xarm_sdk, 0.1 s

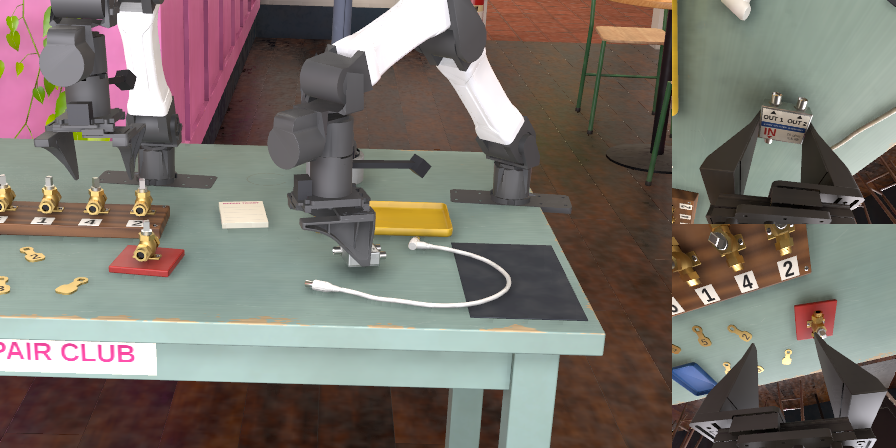R 399 -291 919, 5 6 -100, -2 100 6, 75. L 405 70 825, -1 1 -100, 95 31 -1, 54. Camera 1857 145 1390, -94 -7 -34, -9 100 3
right.set_servo_cartesian([398.8, -291.5, 918.9, 176.8, 3.0, -179.2])
right.set_gripper_position(850)
left.set_servo_cartesian([404.6, 70.4, 825.4, -179.6, -0.6, 108.3])
left.set_gripper_position(616)

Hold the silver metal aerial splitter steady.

left.set_servo_cartesian([403.9, 68.1, 825.1, -179.7, -0.5, 125.4])
left.set_gripper_position(503)
